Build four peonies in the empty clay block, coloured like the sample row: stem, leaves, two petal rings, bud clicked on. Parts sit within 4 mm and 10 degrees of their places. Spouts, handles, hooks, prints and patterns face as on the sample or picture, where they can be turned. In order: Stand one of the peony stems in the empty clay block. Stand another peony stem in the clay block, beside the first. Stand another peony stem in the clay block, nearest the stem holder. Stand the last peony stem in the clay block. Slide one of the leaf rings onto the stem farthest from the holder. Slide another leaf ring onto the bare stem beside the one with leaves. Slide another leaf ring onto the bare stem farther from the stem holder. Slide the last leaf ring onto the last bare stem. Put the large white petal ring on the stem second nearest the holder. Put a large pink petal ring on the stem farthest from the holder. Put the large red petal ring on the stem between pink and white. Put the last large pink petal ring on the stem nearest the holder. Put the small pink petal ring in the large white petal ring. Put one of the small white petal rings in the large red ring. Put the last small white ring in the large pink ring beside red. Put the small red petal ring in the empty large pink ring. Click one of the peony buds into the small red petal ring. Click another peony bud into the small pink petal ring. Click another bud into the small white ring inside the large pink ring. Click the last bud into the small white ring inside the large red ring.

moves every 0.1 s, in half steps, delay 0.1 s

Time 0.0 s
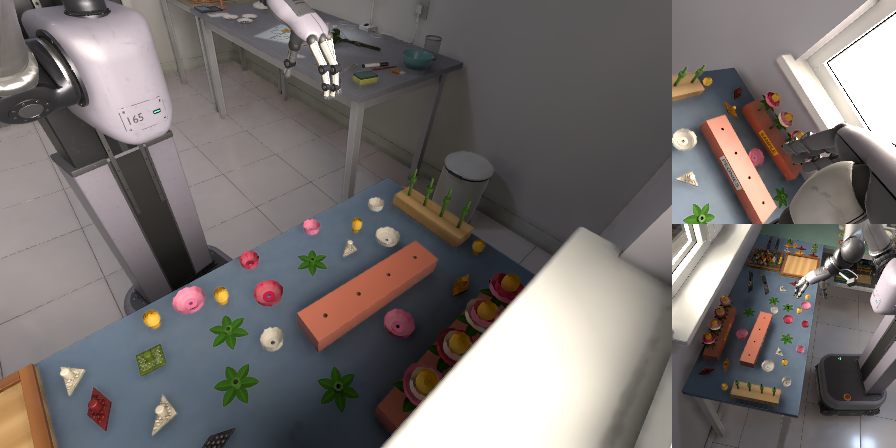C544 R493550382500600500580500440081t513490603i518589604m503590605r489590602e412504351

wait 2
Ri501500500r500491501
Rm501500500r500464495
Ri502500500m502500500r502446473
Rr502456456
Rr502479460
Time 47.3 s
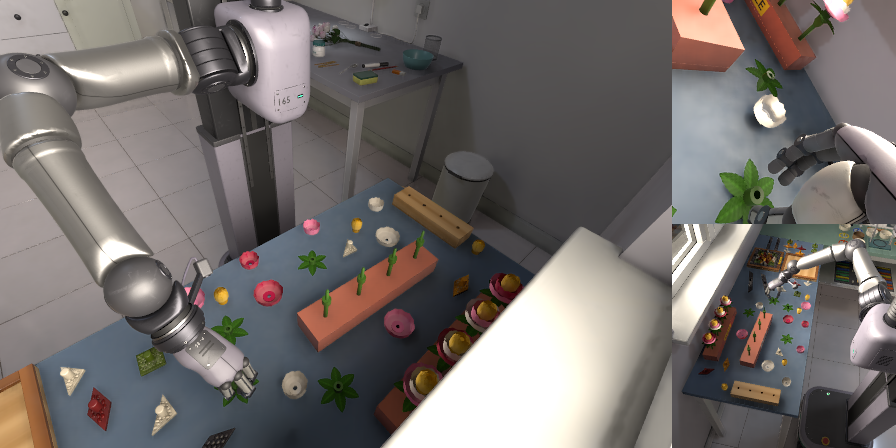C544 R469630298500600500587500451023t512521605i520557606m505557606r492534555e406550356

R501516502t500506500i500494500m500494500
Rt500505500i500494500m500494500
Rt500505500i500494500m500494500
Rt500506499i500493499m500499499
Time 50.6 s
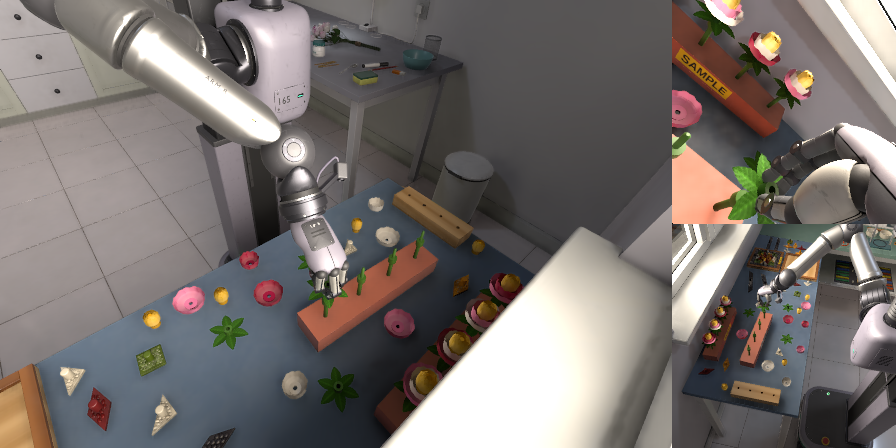C544 R503603324500600500551500414008t512529605i520548606m505549606r492535552e428519358

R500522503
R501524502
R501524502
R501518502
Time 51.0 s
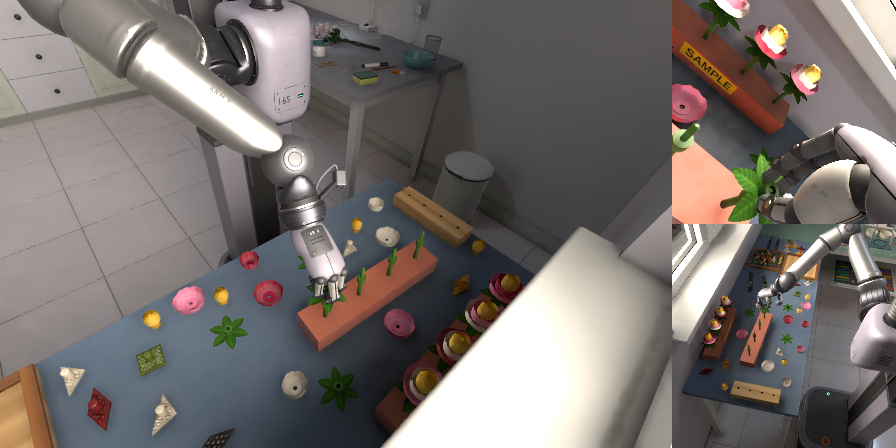C544 R503607324500600500551500414008t512529604i520548606m505549606r492535552e429521357

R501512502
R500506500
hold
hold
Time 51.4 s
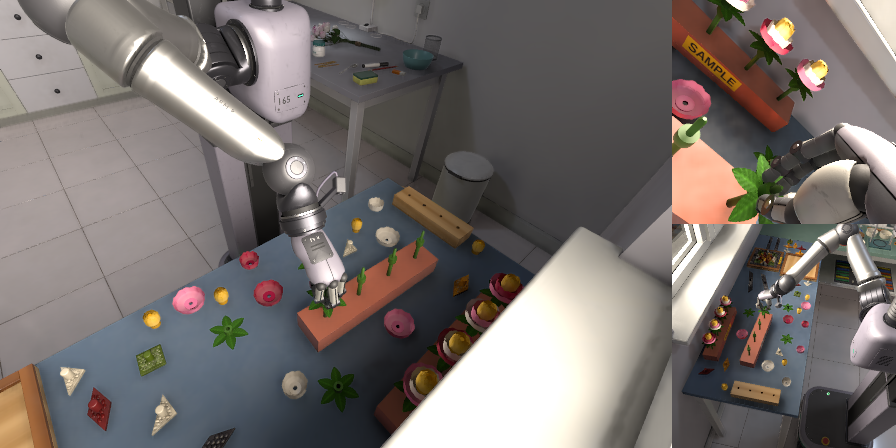C544 R503609324500600500551500414008t512529604i520548606m505549606r492535552e430522356

hold
Rt501503500m500499500
R500500503t500501500i500499500
Rt500499500i500501500m500501500
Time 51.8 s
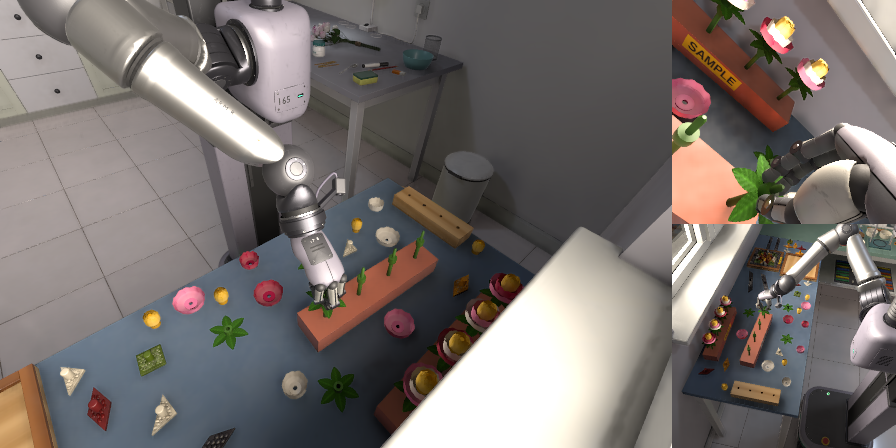C544 R503610324500600500551500414008t512528605i520548606m505549606r492535552e430522356

Rt500498500i500502500m500502500
R501498502t500497500i500504500m500504500
R501494502t500496500i500505500m500505500
R501476502t500492500i500512500m500511500r500500501
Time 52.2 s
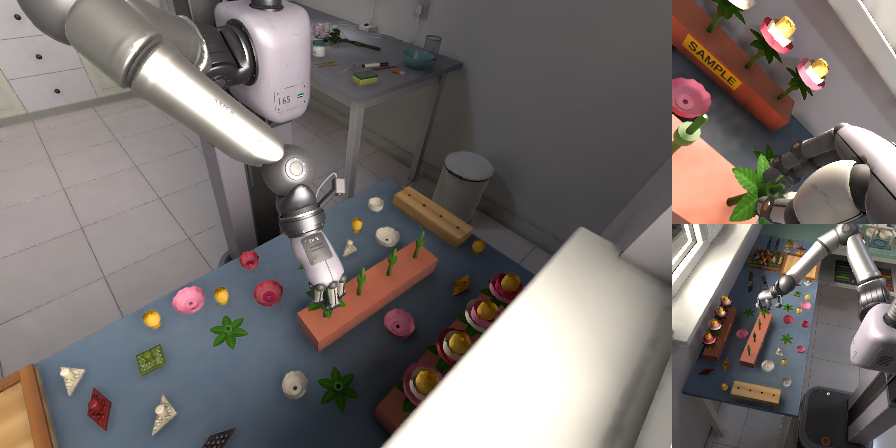C544 R503610324500600500551500414013t512526605i520551606m505552606r492535552e430522356

R498460501t501494500i500509500m500508500r500499502
R486454501i500505500r500499503
R472460500m500501500
R458480499500510500500
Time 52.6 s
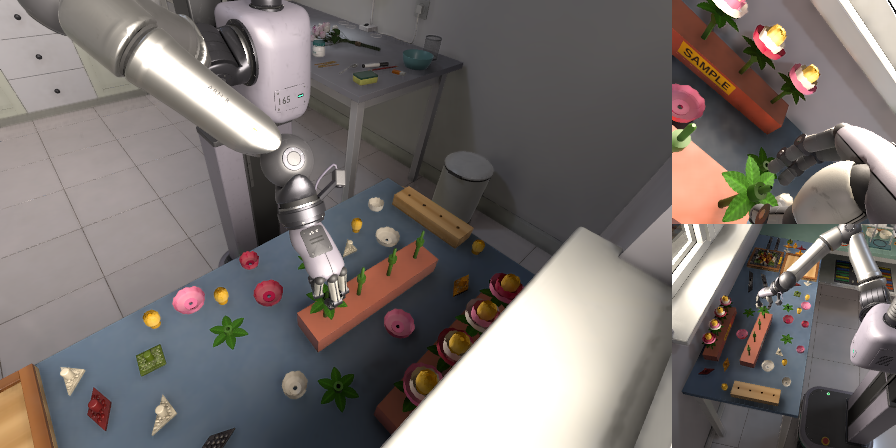C544 R502605324500600500551500414028t512520605i520560606m505560606r492534554e428520358

R455496498500520500500
R460508499500532500500
R470510498500540500500
R473510499500546500500
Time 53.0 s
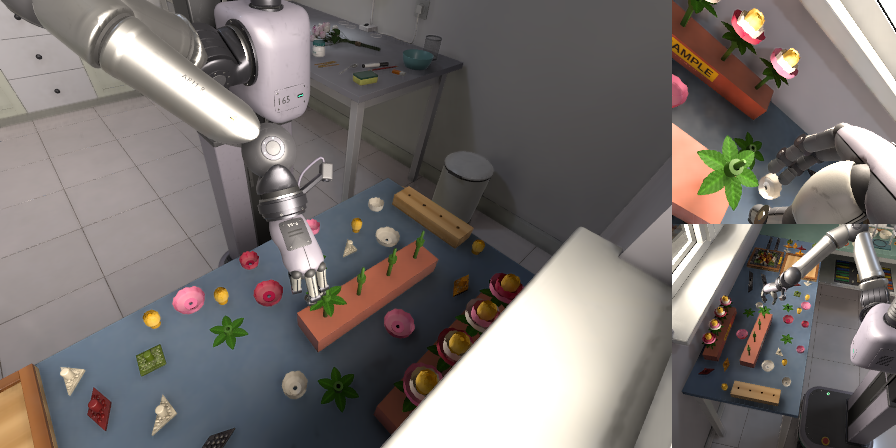C544 R494603323500600500539500408028t512519605i520560606m505560606r492534555e422519360

R473510499498548501500e513502494
R470512498498550501500e513504494
R467514498500550500500
R465516498500550500500
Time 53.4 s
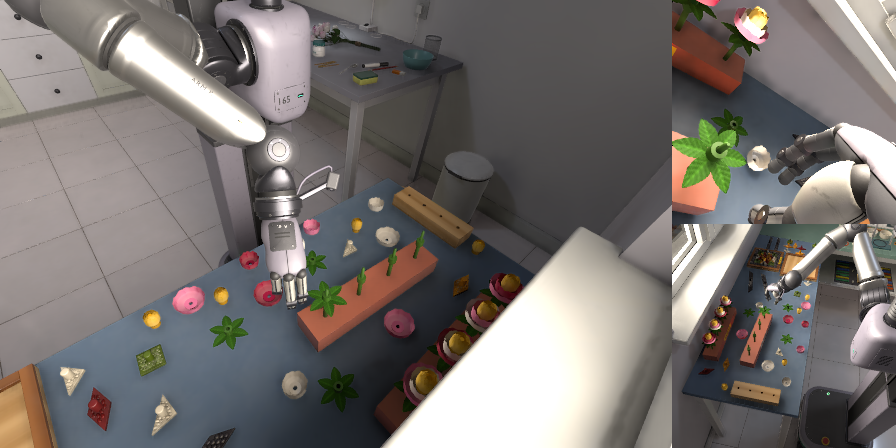C544 R489605322500600500511500401028t512519605i520560606m505560606r492534555e424520359

R462518498500550500500
R458520499501550502500
R456522497500550500500
R458522499500548500500
